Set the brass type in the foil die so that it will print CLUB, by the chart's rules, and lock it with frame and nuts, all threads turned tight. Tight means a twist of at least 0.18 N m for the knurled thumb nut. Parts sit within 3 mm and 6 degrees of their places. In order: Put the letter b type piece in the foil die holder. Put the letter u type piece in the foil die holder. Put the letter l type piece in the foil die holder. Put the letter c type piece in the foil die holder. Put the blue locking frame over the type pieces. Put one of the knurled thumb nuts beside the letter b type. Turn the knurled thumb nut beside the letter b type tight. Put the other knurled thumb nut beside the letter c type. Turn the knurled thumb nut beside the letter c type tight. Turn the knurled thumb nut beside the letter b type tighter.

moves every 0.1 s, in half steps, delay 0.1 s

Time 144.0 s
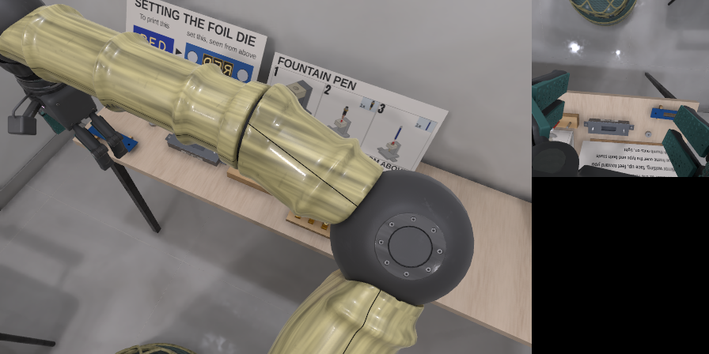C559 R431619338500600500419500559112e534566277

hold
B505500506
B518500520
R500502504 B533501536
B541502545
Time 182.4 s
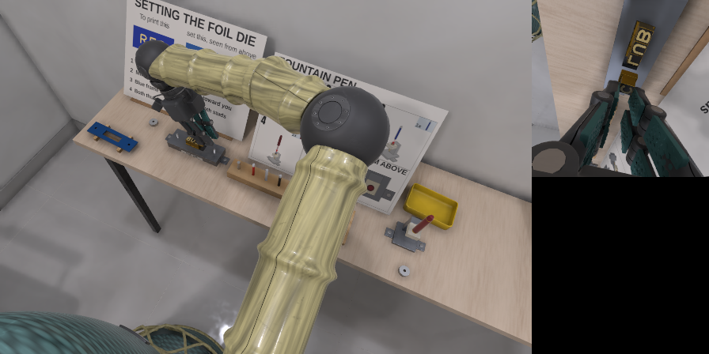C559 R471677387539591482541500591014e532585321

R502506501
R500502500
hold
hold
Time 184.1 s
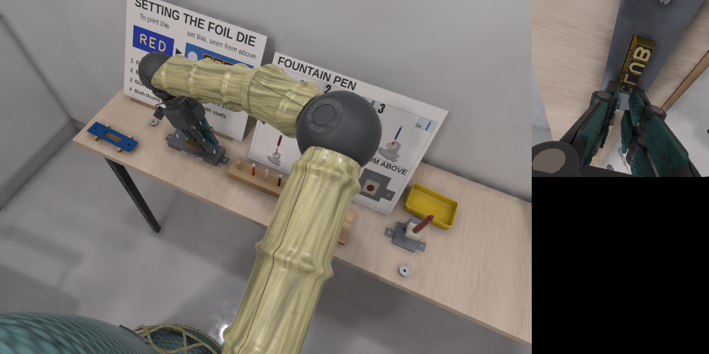C559 R470684387539591483541500591014e532589323

hold
hold
hold
hold
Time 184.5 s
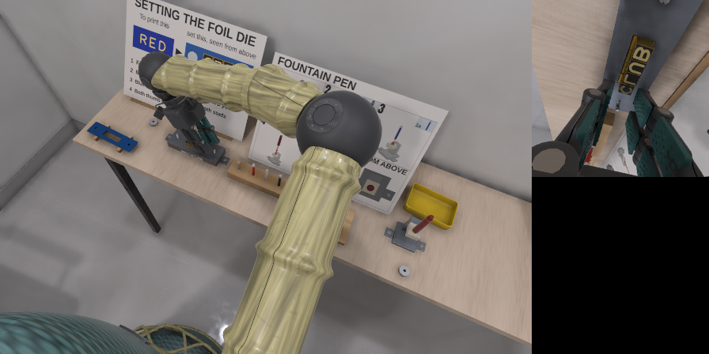C559 R470684387539591483541500591026e532589323

hold
R500484500
R497468501500500500528
R488452502501500503500
R475448503
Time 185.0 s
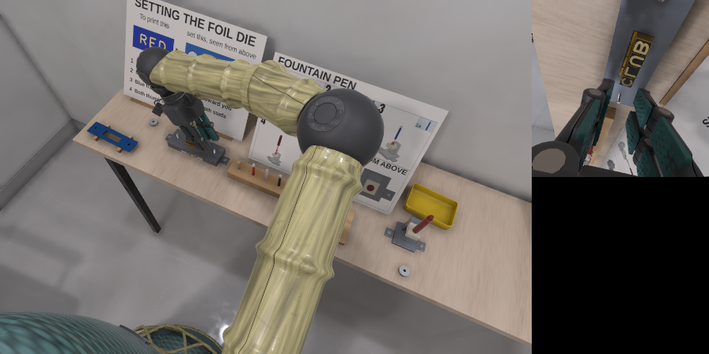C559 R469680387538591483541500591032e532587322

R457462506503502508500
R434482508504502510500
R413496512505502513500
R394500515508502516500
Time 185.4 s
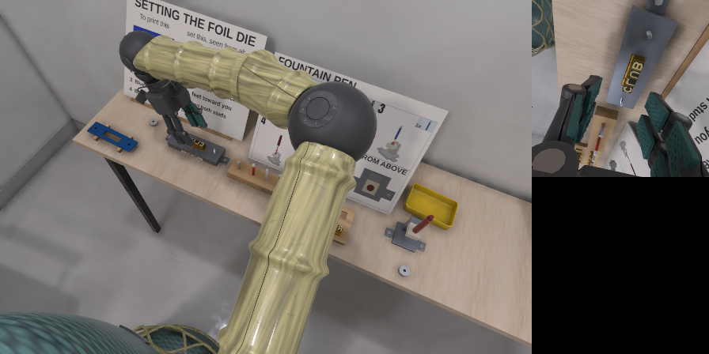C559 R455673389531594486542500591054e526585324

R388500515510502519500
R386500514509502521500
R386500516509502521500
R386500516510502519500
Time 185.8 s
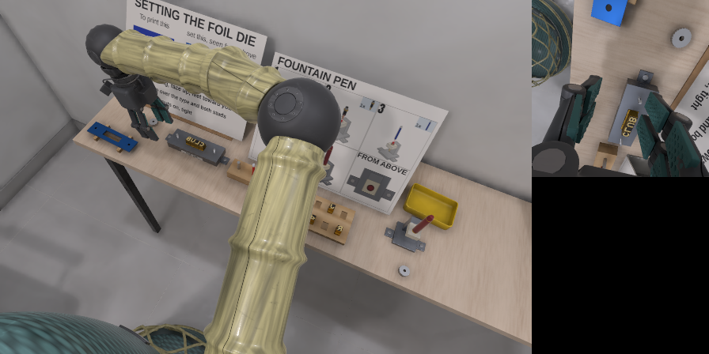C559 R434673392519598490543500590054e518588327

R388500515510502519500
R393500515510504519500
R409506512508502516500
R426512511507502514500
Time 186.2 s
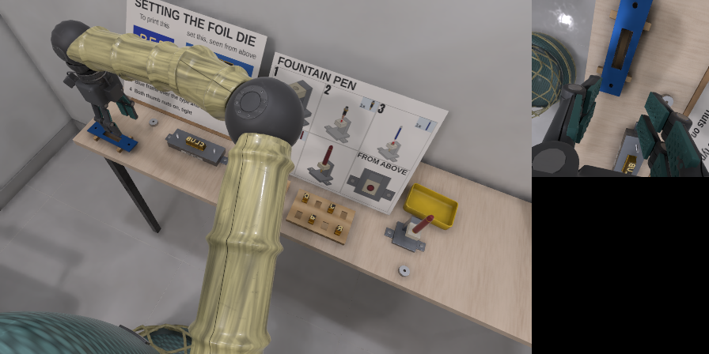C559 R411673396506600496545500589054e506592331

R449522508507502509500
R470530505504500506500
R487528501
R496522500
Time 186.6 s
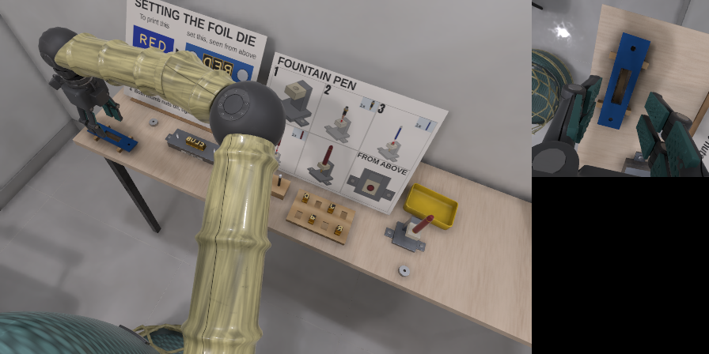C559 R401678397500600499546500589054e500596334

R500512500
R501506498
hold
R500500500
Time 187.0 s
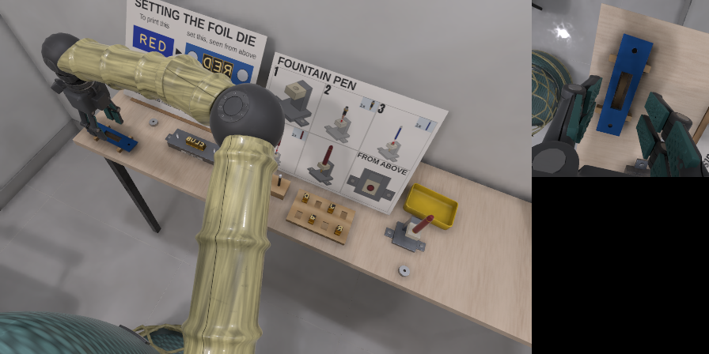C559 R401680397500600500545500589054e500598334

hold
hold
R500514500
R500528500
R497536501
